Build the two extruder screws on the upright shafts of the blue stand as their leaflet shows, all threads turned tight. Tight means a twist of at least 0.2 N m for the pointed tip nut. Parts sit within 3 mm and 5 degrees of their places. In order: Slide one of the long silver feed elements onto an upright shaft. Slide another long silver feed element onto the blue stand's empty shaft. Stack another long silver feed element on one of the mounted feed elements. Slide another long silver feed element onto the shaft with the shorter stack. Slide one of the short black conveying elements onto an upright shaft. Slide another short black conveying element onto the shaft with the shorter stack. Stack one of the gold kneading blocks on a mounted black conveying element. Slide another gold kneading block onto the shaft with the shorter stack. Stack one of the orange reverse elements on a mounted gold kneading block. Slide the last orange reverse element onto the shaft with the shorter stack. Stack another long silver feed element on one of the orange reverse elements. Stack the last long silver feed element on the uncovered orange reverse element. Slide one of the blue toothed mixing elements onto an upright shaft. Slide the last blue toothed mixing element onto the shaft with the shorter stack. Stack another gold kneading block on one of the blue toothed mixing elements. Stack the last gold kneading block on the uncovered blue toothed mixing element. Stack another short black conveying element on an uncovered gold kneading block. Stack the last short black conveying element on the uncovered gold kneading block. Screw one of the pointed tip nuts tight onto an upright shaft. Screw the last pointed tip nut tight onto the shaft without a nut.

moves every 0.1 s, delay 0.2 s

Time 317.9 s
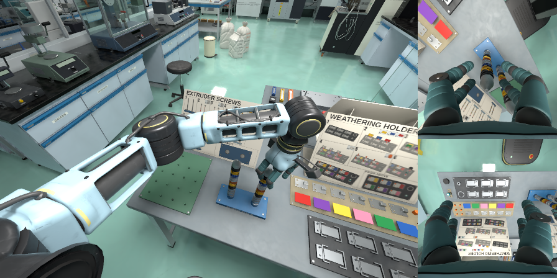C546 R626566272500600500405500532112t519434631i519566631m481566631r481434631e617529198 L549613323500600499422499437045t519531631i519469631m481469632r481531631e473570318 E519546

L501500509501431500500e505504496
L499499510501431499500e503503498
L496499510501430499500e500502500
L494500509500430499500
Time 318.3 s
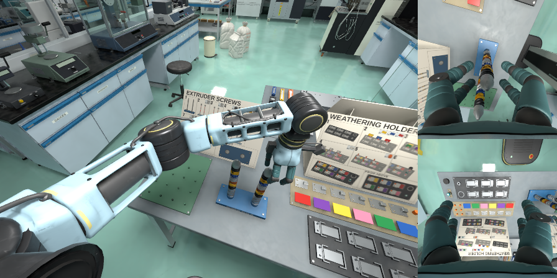C546 R626566272500600500405500532112t519434631i519566631m481566631r481434631e617529197 L551614327499600500500500400045t519531631i519469631m481469632r481531631e476571316 E519546

L492500508500431500500
L491500506500432500500
L490499504501439501500
L491499502501450500500
